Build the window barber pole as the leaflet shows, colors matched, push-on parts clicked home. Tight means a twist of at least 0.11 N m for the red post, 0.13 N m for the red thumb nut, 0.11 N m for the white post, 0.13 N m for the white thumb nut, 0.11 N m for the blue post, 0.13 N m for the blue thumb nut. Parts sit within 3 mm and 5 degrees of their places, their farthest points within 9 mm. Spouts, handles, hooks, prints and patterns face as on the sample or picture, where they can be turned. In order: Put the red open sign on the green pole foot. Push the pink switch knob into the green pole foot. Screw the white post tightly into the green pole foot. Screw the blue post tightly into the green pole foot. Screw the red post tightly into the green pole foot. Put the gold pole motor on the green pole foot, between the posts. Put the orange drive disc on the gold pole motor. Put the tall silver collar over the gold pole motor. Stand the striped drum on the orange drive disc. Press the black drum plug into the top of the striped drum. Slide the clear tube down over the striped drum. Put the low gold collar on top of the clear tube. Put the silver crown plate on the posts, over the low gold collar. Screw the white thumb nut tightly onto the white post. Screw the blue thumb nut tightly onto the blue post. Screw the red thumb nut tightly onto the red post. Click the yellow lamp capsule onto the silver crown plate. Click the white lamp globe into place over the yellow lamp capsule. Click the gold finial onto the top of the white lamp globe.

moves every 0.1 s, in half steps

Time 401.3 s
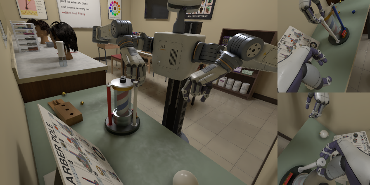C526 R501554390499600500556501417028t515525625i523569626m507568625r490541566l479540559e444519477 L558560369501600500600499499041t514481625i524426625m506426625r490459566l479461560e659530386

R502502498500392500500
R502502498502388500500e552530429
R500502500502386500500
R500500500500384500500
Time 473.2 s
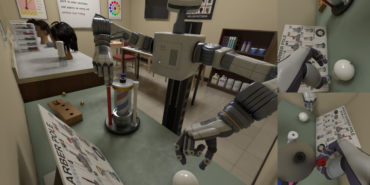C526 R472554388500600500517500402017t514530624i524561625m506562626r490542556l478542551e443503490 L543583317487592464593499464034t515477624i523429625m506429625r490460566l479461559e636539371

R500502502500588500500
R500502502500588500500
R500502502500594500500e567426468
R500502502500604500500t503514496i499491497m500490496
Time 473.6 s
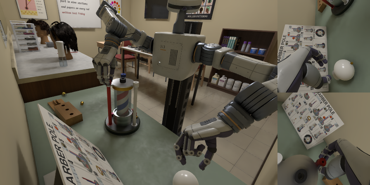C526 R472554388501600500455500411017t515530624i524561625m506562626r490542556l478542551e453487488 L543583317487592464593499464034t515477624i523429625m506429625r490460566l479461559e636539371

R500502502500614502500e574464434
R500502500502616502500e550510421
R500502500502620502500e548528413
R500502500500622500500
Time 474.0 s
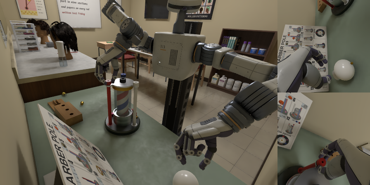C526 R471554388500600499404500471017t515529624i524560625m507561625r490542556l478542551e464485474 L543583318487592464593499464034t515477624i523429625m506429625r490460566l479461559e636539371

R502500500500620500500
R504500500500620500500e546566415
R504500500502616500500e528598421
R500504502502612498500e544576429
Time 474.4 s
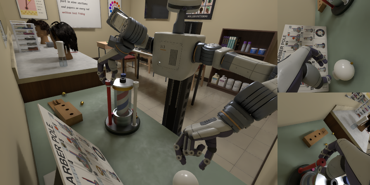C526 R471554388500600500414500550017t515529624i524560625m507561625r490542556l478542551e474497457 L543583317487592464593499464034t515477624i523429625m506429625r490460566l479461559e636539371

R502502502502588498500e561528452
R504500500500550500500t503516496i498493498m499493498
hold
hold
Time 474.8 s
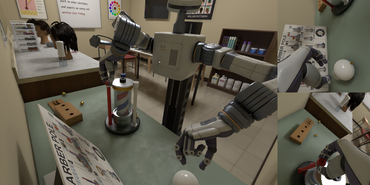C526 R472554388500600500434500575017t516529624i524561625m506561626r490542556l478542551e481501451 L543583317487592464593499464034t515477624i523429625m506429625r490460566l479461559e636539371

R502500500500488500500t501512497i499493498m500494498
R502500500500470500500t500505499i500497499m500498499e478492513
R500500500502436500500t500499500i500501500m500501500e443502530
R500500500500404500500t499497500i500503500m500503500
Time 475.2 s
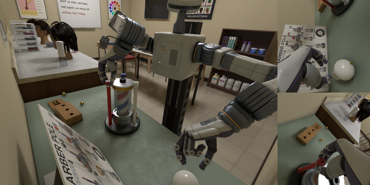C526 R472554388500600501414499551019t517528624i525563626m506562626r490542556l478542551e477500454 L543583317486592464593500464034t515477624i523429625m506429625r490460566l479461559e636539371

R500500500498386500500t499495500i500504500m500505500
R500498500500382500500t499495500i499507500m500508500r500498503l500499503
R500498500500382500500t499499500i499505500m500506500r500498506
R500500500500382498500m500503500r500498506
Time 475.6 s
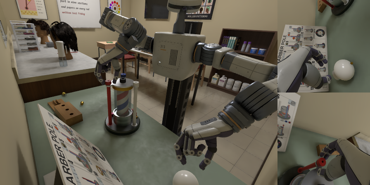C526 R472554388499600500404499471030t515524624i524569626m506569626r490540560l478541554e461497468 L543583317486592464593500464034t515477624i523429625m506429625r490460566l479461559e636539371

R500502502500384498500r500500502l501498503e424512584
R500502502500384500500i500499500r500500502l501498503
R500500500500384500500r500500502l501499503
R498500500500388500500e446548559
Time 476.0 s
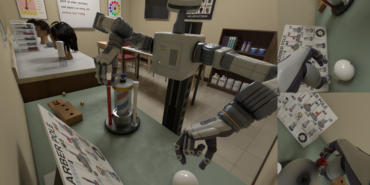C526 R472554388499600500456500410029t515525624i524568626m506569626r490540564l479539557e446502484 L543583318486592464593500464034t515477624i523429625m506429625r490460566l479461559e636539371

R496500500500394498500r500500502l500500502
R498500498500400498500r500500502
R498502498500404498500l500500502
R498502498500406498500e492544488
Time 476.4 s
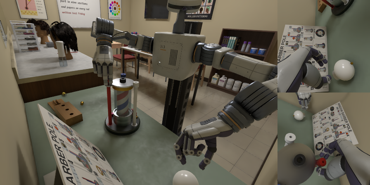C526 R472554388499600500523500403029t515525624i524568626m506569626r490540566l479539559e440512489 L543583318487592464593499464034t515477624i523429625m506429625r490460566l479461559e636539371

R498502500500406498500
R500500500500398500500
R500502500500390500500
R500502498500384500500e548526413
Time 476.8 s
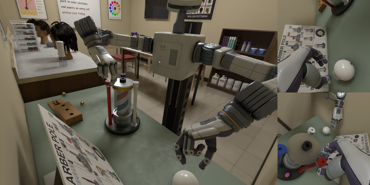C526 R472554388500600500582500443029t515525624i524568626m506569626r490540566l479539560e442522481 L543583318487592464593499464034t515477624i523429625m506429625r490460566l479461559e636539371

R500502498500382500500
R502500500500386502500
R502500500500392502500
R502500500502428502500
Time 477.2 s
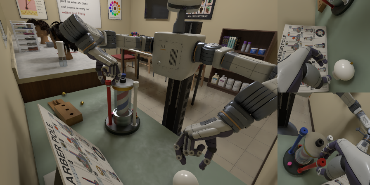C526 R472554388501600499599499515029t515525624i524568626m506569626r490540566l479539560e458522461 L543583317487592464593499464034t515477624i523429625m506429625r490460566l479461559e636539371

R500498500502466502500
R498498502
hold
hold
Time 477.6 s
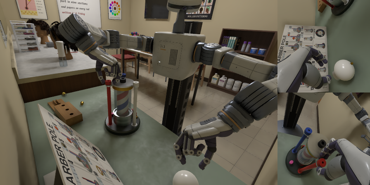C526 R472554388500600500598500522029t515525624i524568626m506569626r490540566l479539560e463521456 L543583318487592464593499464034t515477624i523429625m506429625r490460566l479461559e636539371

hold
hold
R498502498
hold
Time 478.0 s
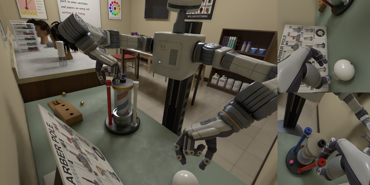C526 R472554388500600500598500522029t515525624i524568626m506569626r490540566l479539560e463521456 L543583318487592464593499464034t515477624i523429625m506429625r490460566l479461559e636539371

hold
hold
R502498500500506500500t500505500i500494500m500494500
R502498502500514500500
R500498502500522500500t500505500i500494500m500494500e471500525
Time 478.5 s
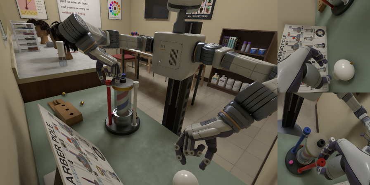C526 R472554388500600500598500518022t515527625i524564626m506565626r490540566l479539560e462522457 L543583317487592464593500464034t515477624i523429625m506429625r490460566l479461559e636539371

R500500500500530500500t500499500i500494500m500494500
R500500500500550500500i500498500m500494500
R498500500500572500500t501505499i499497499m500498499e432508572
R496500502498594500500t502513497i499496498m500498498r500500498l500500498
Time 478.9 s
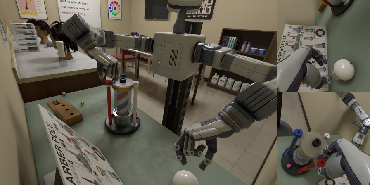C526 R472554388499600501599501484020t515526625i524561626m506561626r490540566l479539560e452523466 L543583317486592464593500464034t515477624i523429625m506429625r490460566l479461559e636539371

R498500502498606500500t502518495i499493497m500495496r500500497l501500497e429492598
R500500502498610500500t502517495i499491497m500492496
R500498500498608500500t502515496r500500497l501501497e462458583
R500498500498604498500r500500497e480436565
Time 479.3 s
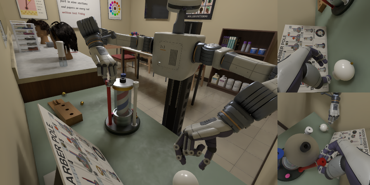C526 R472554388499600501562501422017t514530624i524561625m506562625r490540563l479539557e441519484 L543583317487592464593500464034t515477624i523429625m506429625r490460566l479461559e636539371

R500498500498598500500t503515496l500500498
R500498500498594500500r500500497l500500498
R500498500498594500500
R500498500498598500500r500501497l500501498e534426491
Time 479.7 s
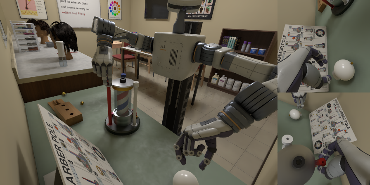C526 R472554388500600501508501400017t514530624i525561626m506562625r490540560l479540554e442505490 L543583317487592464593499464034t515477624i523429625m506429625r490460566l479461559e636539371

R502498500500602502500
R502498500500606502500
R500498500500610502500r500501499l500501498e566450438
R500498500500612502500
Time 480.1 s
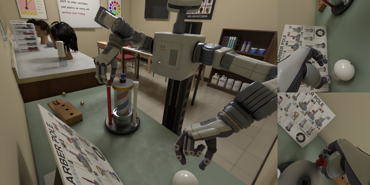C526 R472554388501600500433501426017t514530624i525561626m506562625r490541557l478541552e452493482 L543583317487592464593499464034t515477624i523429625m506429625r490460566l479461559e636539371

R500498500502612502500
R500498500502614502500t503515496r499501499e580492418
R500498500502614502500
R502496500500614502500
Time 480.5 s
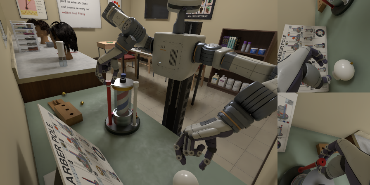C526 R472554388501600500400500495017t515530624i525561626m506562625r490542556l478541551e467491466 L543583317487592464593499464034t515477624i523429625m506429625r490460566l479461559e636539371

R502498498500612502500e546570421
R500498500502608500500
R500500502502590500500e553538447
R502498500502566502500e563500468
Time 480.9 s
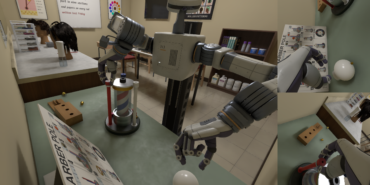C526 R472554388500600500422500563017t514530624i525561626m506562625r490542556l478541551e477502453 L543583317487592464593499464034t515477624i523429625m506429625r490460566l479461559e636539371

R502496500500536502500
hold
hold
hold
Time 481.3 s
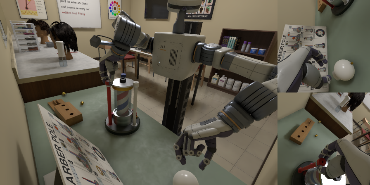C526 R472554388500600500433500574017t515530624i525561626m506562625r490542556l478541551e482501451 L543583317487592464593499464034t515477624i523429625m506429625r490460566l479461559e636539371

hold
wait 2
R500496502
Re504490502
hold
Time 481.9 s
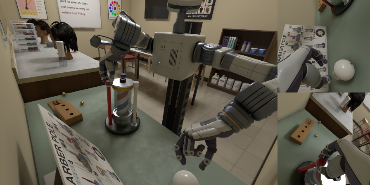C526 R472554388500600500433500574017t515530624i525561626m506562625r490542556l478541551e482501451 L543583317487592464593499464034t515477624i523429625m506429625r490460566l479461559e636539371

hold
hold
R500496502500490500500t502508498i499495499m500496499e490498506
R502496502500472500500t500501500i500501500m500500501e474498515
R500498502500438500500t500498500i500502500m500502500e443500532
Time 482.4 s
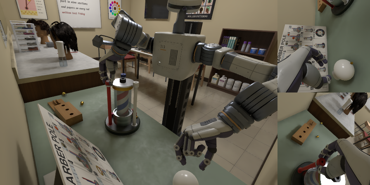C526 R472554388499600500427499568018t516529625i525562626m506562626r490542556l478541551e480500452 L543583317487592464593499464034t515477624i523429625m506429625r490460566l479461559e636539371

R500498500500406500500t499496500i500504500m500504500
R500498500500386500500t499495499i500507499m500507499r500499502l500499501
R500498502500382500500i499505499r501497503l501497503
R502500502500382498500t500499500r500499506l501498505
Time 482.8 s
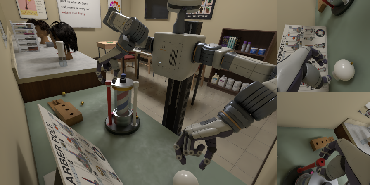C526 R472554388499600500400499503029t515524624i525569625m506568625r490541558l478540552e465496464 L543583318486592464593500464034t515477624i523429625m506429625r490460566l479461559e636539371

R500502500500382498500i499500500m500501500r500499504
R500502500500380500500m500499500r500500503
R500502500500382500500t500501500m500499500r500500502l500501503e428526580
R500502502500384500500r500500502
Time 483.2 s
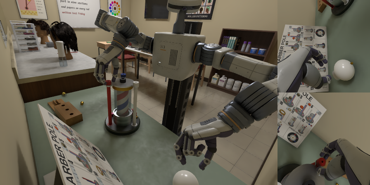C526 R472554388499600500431500427029t515525624i524569625m506569625r490540563l479539556e450499480 L543583318486592464593500464034t515477624i523429625m506429625r490460566l479461559e636539371

R500502502502388498500r500500502l500500503
R500502500502392498500r500500502e455554547
R498502498500400498500r500500502
R498502498500404498500
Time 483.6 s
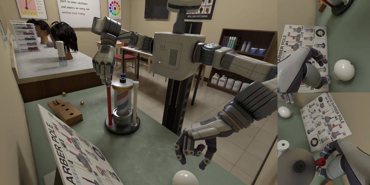C526 R472553389499600500499500400029t515525624i524569625m506569625r490540565l478539559e441509490 L543583318487592464593499464034t515477624i523429625m506429625r490460566l479461559e636539371

R498504500500406498500e490550490
R500502498500404498500
R500502498500398500500
R500502500500392500500
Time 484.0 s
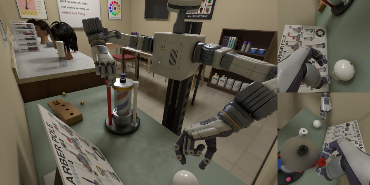C526 R472554388500600500562500421029t515525624i524569625m506569625r490540566l478539559e441519484 L543583318487592464593499464034t515477624i523429625m506429625r490460566l479461559e636539371

R500502500500386500500e546524415
R500500498500384500500
R502498498500386502500
R502500500502392502500
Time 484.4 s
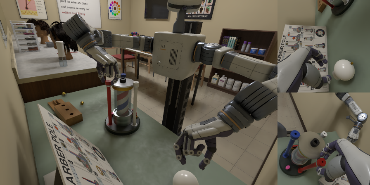C526 R472554388500600499599500489029t515525624i524569625m506568625r490540566l478539559e453523466 L543583318487592464593499464034t515477624i523429625m506429625r490460566l479461559e636539371

R502500502502426502500
hold
R498498502500492502500
hold
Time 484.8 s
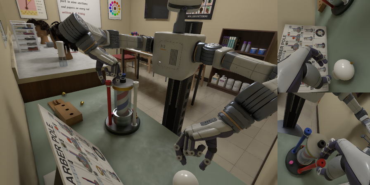C526 R472554389500600500598500522029t515525624i524569625m506568625r490540566l478539559e463521456 L543583317487592464593499464034t515477624i523429625m506429625r490460566l479461559e636539371

hold
R500502498502508502500t500505500i500496500m500495500
R500502498500516502500
R498502500500522500500t500502500i500495500m500495500
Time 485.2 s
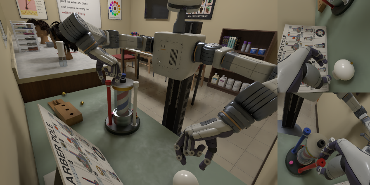C526 R472554388499600500598501517023t515527625i524566625m506565625r490540566l478539559e461521457 L543583317486592464593500464034t515477624i523429625m506429625r490460566l479461559e636539371

R498500500500530500500t500499500i500495500m500495500e467500531
R500500500500550500500i500495500m500495500
R500500500500572500500i500495500m500500499
R498500502498594500500t501507498i500498499m500497498e423502590
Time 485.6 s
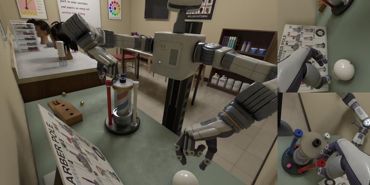C526 R472554388499600501599501484021t515526625i524561626m506562626r490540566l478539559e452523466 L543583317486592464593500464034t515477624i523429625m506429625r490460566l479461559e636539371

R496500502498606500500t501513497i499497498m500495497r500500498l501500498
R498500502498610500500t501517495i498494497m499492497r500500497
R500498500498610498500t501514497m499491497l501500497e462460581
R500498500498604500500r500500497e480436567
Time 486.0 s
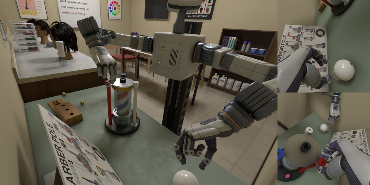C526 R472554388499600501562501422017t515530624i523561625m506562625r490540563l479539557e441519484 L543583317487592464593500464034t515477624i523429625m506429625r490460566l479461559e636539371

R500498500498598500500i499493498r500500497l501500498
R500498500498596500500t502513496r500500497l500500498e511424526
R498498500498596500500r500500497l500500498
R500500502498596502500
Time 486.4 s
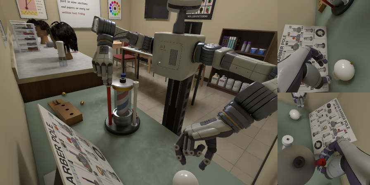C526 R472554388500600501500501400017t515530624i524561625m506562625r490540560l479539555e442504490 L543583317487592464593499464034t515477624i523429625m506429625r490460566l479461559e636539371

R500500500500602502500m500491496r500501497l500501498e545432471
R500498500500606502500
R500498500500610502500e568448438
R500498500500612502500t501512496r500501499l500501498
